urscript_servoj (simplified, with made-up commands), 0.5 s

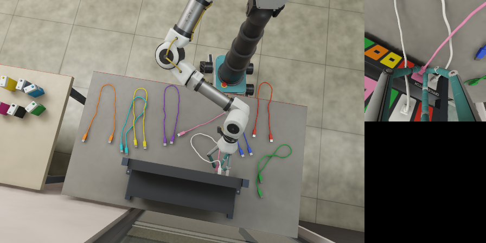R joints 47 34 -73 95 21 -73 -17, 693 -165 88, 55 -9 -83, 15 99 -1, 7, tips 0 -20 198, 5 2 198, -4 2 197. Torso joints 543. Base. Camera 713 -332 1218, -20 -1 -98, -3 100 0
servoj([0.8132, 0.5951, -1.2714, 1.6666, 0.3728, -1.2678, -0.2942])
rq_move(245)
set_thumb([0.000, -0.020, 0.198])
set_index([0.005, 0.002, 0.198])
set_middle([-0.004, 0.002, 0.197])
set_torso([0.543])
set_base([0.000, 0.000, 0.0000])

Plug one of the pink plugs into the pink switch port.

servoj([0.8265, 0.5812, -1.2686, 1.6293, 0.3870, -1.2504, -0.3124])
rq_move(246)
set_thumb([0.000, 0.000, 0.192])
set_index([-0.006, -0.014, 0.190])
set_middle([0.007, -0.012, 0.190])
set_base([0.000, 0.000, 0.0003])
